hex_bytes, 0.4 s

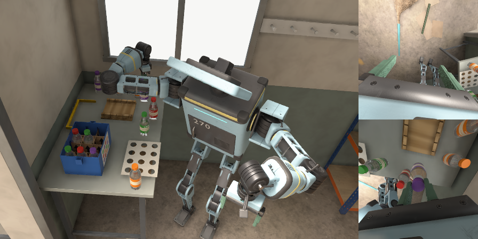R -147 1004 1477, 0 100 0, -37 0 93, 30. L 266 879 523, 0 100 0, -85 0 52, 110. Base. Camera 1255, 5 66 75, 100 -7 0

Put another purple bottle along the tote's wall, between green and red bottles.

C7954368C8027F8803CCB800800800800800800000800800800
